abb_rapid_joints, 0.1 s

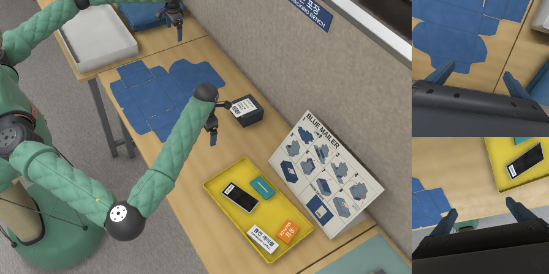R joints 111 69 -99 106 -80 98 -143, 715 -468 242, 0 0 -100, 0 -100 0, 110. L joints 92 34 -78 84 -90 103 -130, 891 162 230, 0 0 -100, 0 100 0, 110. Torso joints 534. Base. Camera 255 -1273 1421, 30 53 -79, 87 -49 1
T_ROB_R: MoveAbsJ [110.9,68.7,-98.9,105.5,-80.2,97.8,-143.1], vmax, fine, tool0;
T_ROB_R: g_MoveTo 110.0;
T_ROB_L: MoveAbsJ [92.3,33.7,-77.9,83.6,-90.1,103.1,-130.0], vmax, fine, tool0;
T_ROB_L: g_MoveTo 110.0;
Set_torso [534.0];
Set_base [0.0,0.0,0.0];

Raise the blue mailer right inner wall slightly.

T_ROB_R: MoveAbsJ [110.9,68.4,-99.0,105.4,-80.2,97.8,-142.9], vmax, fine, tool0;
T_ROB_L: MoveAbsJ [92.1,33.8,-78.0,83.3,-90.1,103.0,-130.3], vmax, fine, tool0;
Set_base [-16.4,-39.3,0.0];
